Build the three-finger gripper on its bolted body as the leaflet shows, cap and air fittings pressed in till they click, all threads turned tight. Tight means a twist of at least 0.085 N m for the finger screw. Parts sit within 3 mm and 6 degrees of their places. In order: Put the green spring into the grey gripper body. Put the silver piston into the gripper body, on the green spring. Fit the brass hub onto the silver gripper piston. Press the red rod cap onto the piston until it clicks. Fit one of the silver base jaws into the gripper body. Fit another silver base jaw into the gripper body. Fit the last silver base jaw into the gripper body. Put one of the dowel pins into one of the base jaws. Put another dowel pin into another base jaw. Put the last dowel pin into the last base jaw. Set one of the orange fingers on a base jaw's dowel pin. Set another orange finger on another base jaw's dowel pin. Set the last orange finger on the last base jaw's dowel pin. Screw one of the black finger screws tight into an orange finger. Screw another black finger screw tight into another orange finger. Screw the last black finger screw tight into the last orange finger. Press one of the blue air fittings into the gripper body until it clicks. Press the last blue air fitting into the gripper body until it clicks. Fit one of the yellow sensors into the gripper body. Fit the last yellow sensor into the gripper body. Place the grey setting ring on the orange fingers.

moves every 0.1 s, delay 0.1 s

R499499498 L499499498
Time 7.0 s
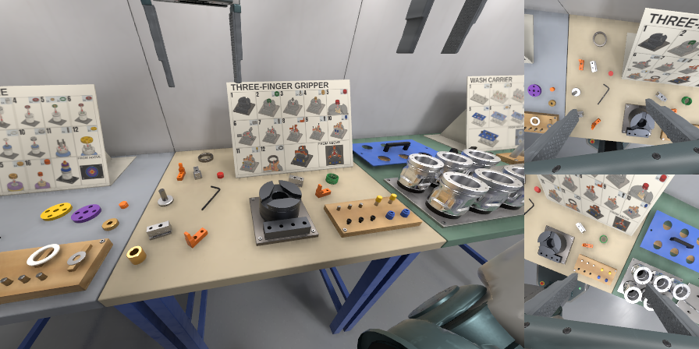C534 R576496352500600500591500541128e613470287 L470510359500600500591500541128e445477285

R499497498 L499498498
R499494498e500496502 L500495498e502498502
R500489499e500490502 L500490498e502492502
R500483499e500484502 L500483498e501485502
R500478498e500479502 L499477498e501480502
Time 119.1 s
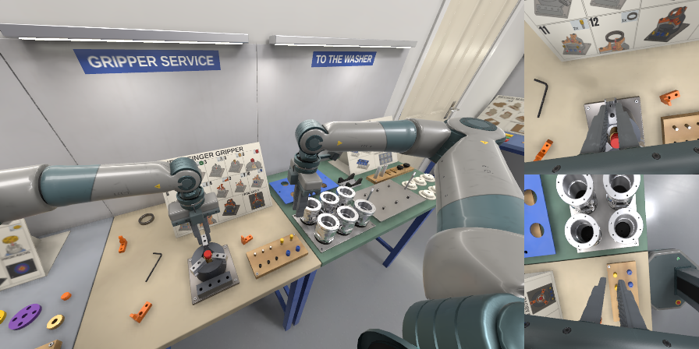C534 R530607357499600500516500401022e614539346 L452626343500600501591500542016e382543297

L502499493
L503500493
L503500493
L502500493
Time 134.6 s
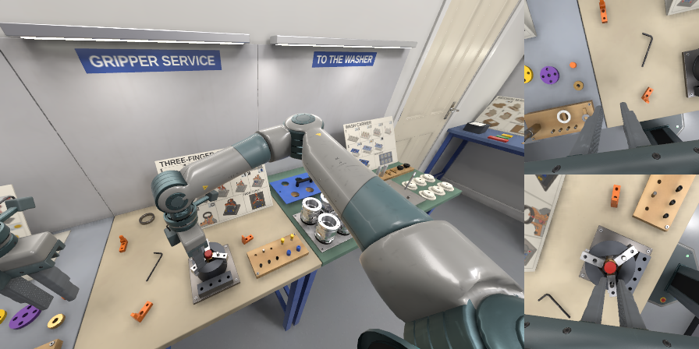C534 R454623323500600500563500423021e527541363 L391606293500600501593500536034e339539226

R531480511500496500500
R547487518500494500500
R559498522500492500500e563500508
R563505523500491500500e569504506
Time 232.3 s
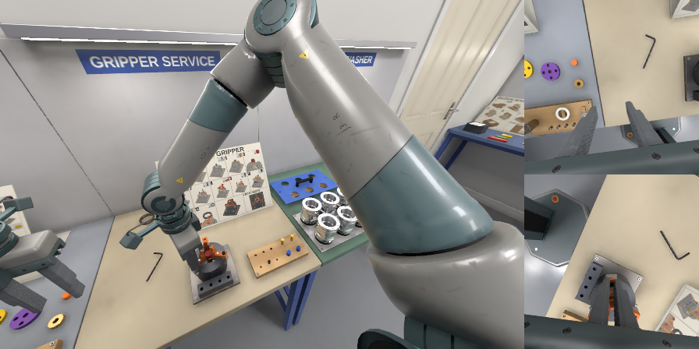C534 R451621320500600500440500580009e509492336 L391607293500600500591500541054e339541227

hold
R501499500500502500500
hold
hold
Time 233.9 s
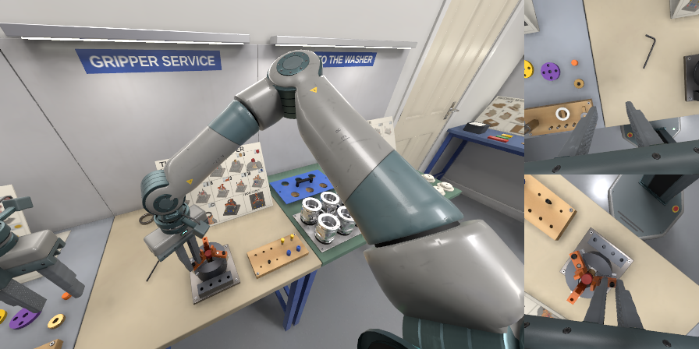C534 R451620320500600500449500414016e518510351 L391606293500600500591500541054e339540227

R501499500500428500500
R501499500500428500500e505518509
R501499500500428500500
R502499499500427500500
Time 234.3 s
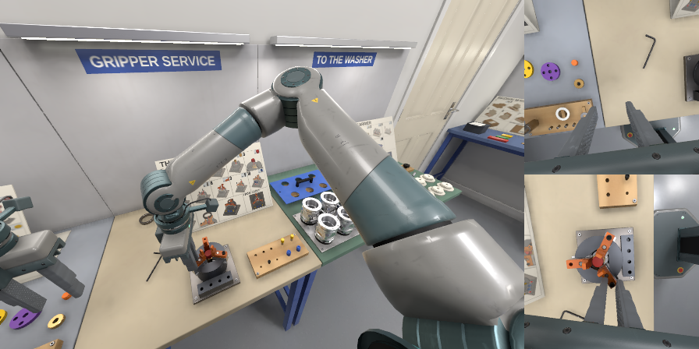C534 R451620320500600500531500405016e520516354 L391606293500600500591500541054e339540227

R502499499500427500500e503517507
R501500499500428500500
R501499500500428499500
R501500499500428499500e501515505
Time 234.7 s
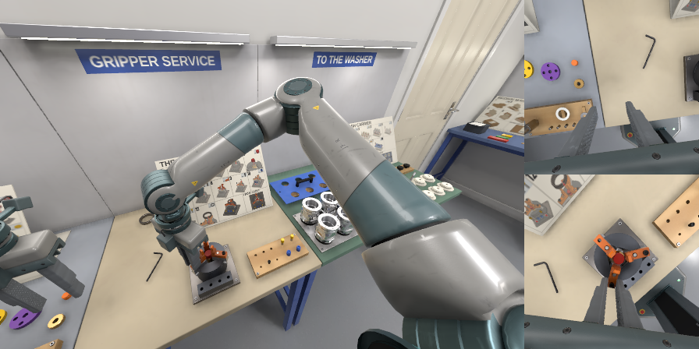C534 R451620320500600500592500461016e521521357 L391606293500600500591500541054e339540227

R501499500500428500500
R501500499500428500500e502512504
R502499500500428500500
R501499499500427500500
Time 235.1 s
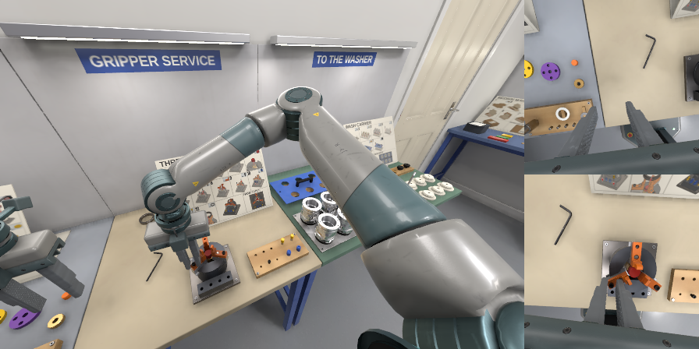C534 R451620320500600500590500543016e522525358 L391606293500600500591500541054e339540227

R502499499500427500500e500512503
R501499499500427500500
R501499500501435500500
R501500500501456500500
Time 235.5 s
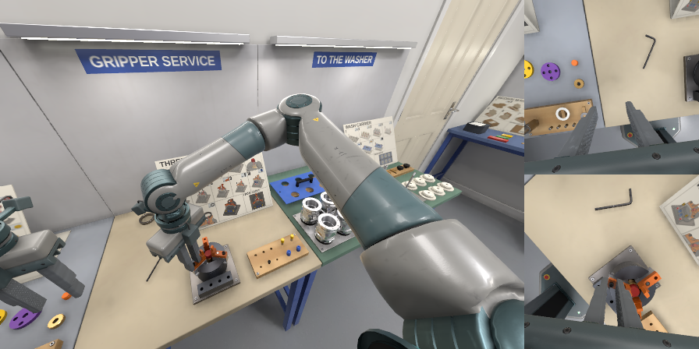C534 R451620320500600500527500596016e523529360 L391606293500600500591500541054e339541227

R501499500
hold
R502499499500499500500
hold
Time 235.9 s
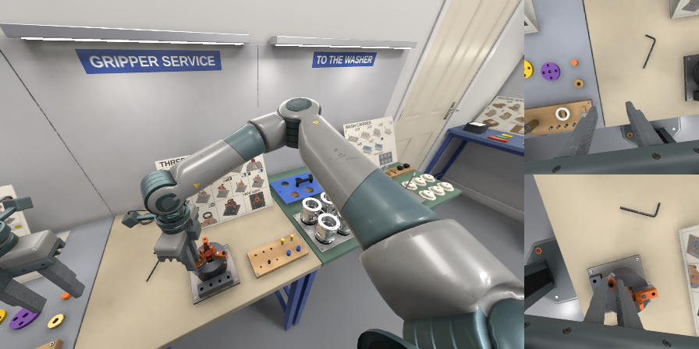C534 R451620320500600500499500600016e523531360 L391606293500600500591500541054e339541227

hold
R501499500500523500484e498495498
R501499500500546500500
R501499500500565500500
R501499500500570500500e498491497
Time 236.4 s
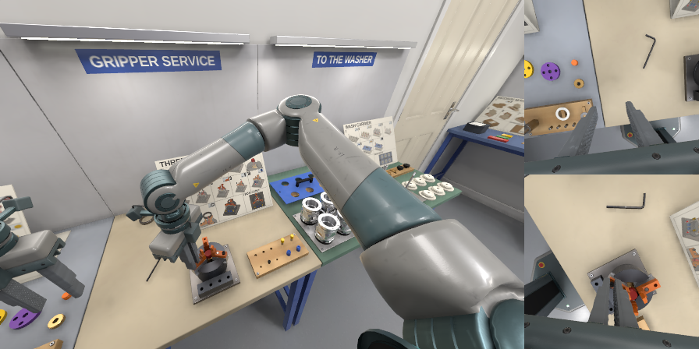C534 R451620320500600500529500596008e523530360 L391606293500600500591500541054e339540227

R501499500500571501500
R501500500500571501500
R501500500501571501500e497489496
R501500500500571500500
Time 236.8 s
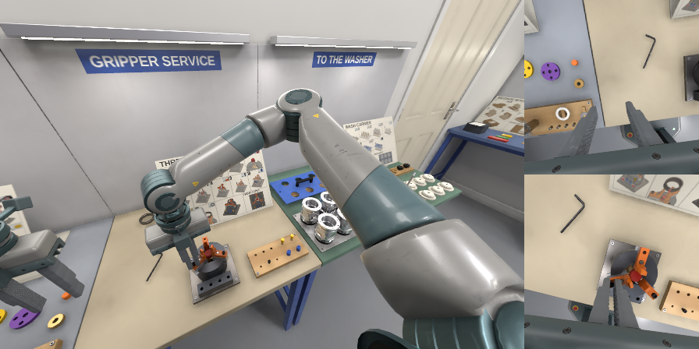C534 R451620320500600500590500543008e522526359 L391606293500600500591500541054e339540227

R501500500500571500500
R501499500500571501500e497488495
R501499500501571501500
R501499500501571501500
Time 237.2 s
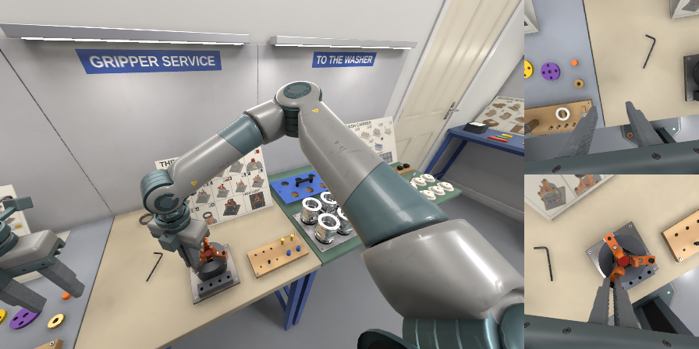C534 R451620320501600500593499462008e521523357 L391606293500600500591500541054e339541227

R501499500500571501500e497487494
R501499500500571501500
R501499500500571501500
R501499499501571500500e494483491
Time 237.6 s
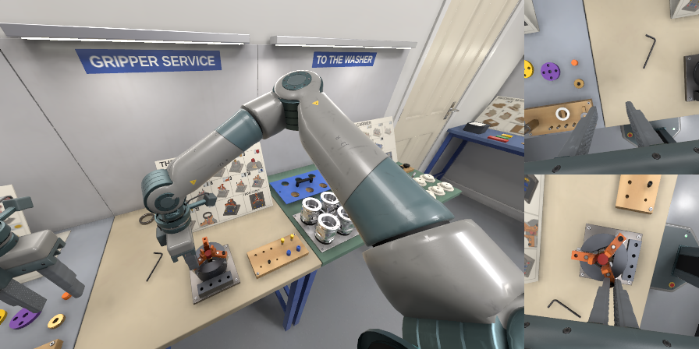C534 R451620320500600500534500406008e521518355 L391606293500600500591500541054e339540227

R501499499501571500500
R501499499501571500500
R501499499500571501500e493482489
R501499500500571501500
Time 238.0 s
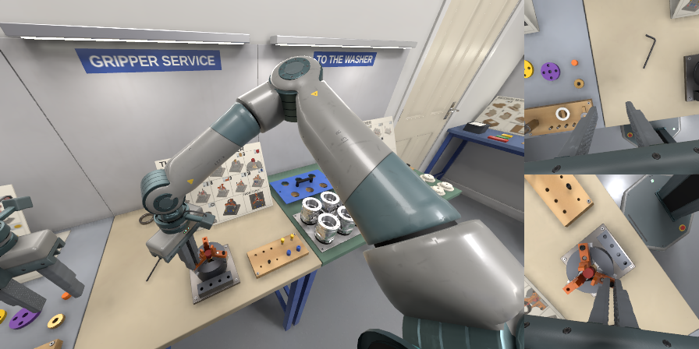C534 R451620320500600500454500411008e519512352 L391606293500600500591500541054e339540227

R501499500500571500500
R501499500500571500500
R501499500501571500500e489479483
R501499499501571500500
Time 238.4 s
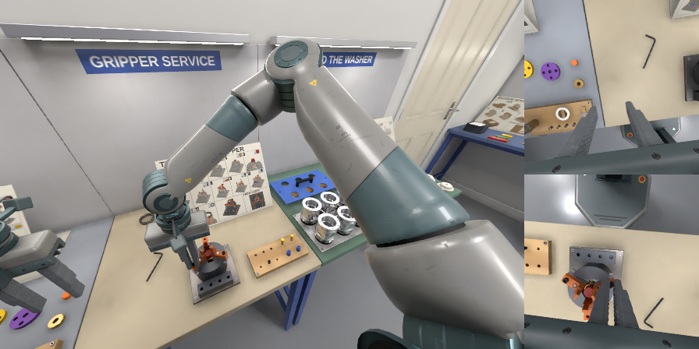C534 R451620320500600500403500475008e516506348 L391606293500600500591500541054e339540227

R501499499501571500500
R501499499500570500500
R501499500500565500500e486479478
R502499500500558500500
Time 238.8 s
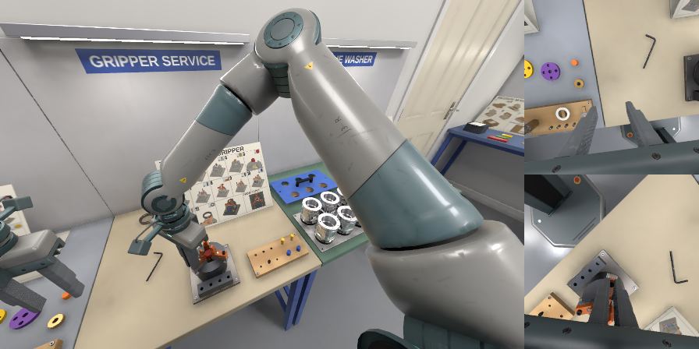C534 R451620320500600500416500554008e513497341 L391606293500600500591500541054e339540227

R502499500500548500500e480474468
R501499500500532500500
hold
hold
